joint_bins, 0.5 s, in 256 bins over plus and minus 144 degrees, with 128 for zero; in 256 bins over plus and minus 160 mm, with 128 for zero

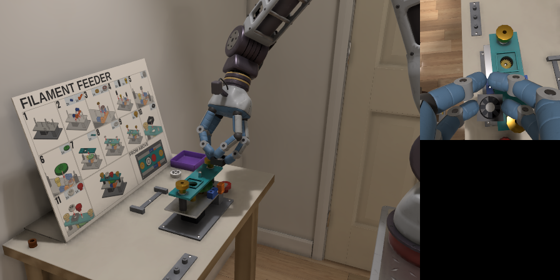R joints 13 17 122 42 56 -38, 730 43 143, 3 57 -82, 100 -7 -1, 0, tips 18 -11 144, 18 6 142, -18 20 146, -18 -21 146. Torso joints 383. Base. Camera 396 762 495, 41 -83 -37, -90 -44 -1

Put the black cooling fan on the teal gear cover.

121 132 125 130 126 130 0 128 128 128 128 128 128 128 128 128 128 128 128 128 128 128 128
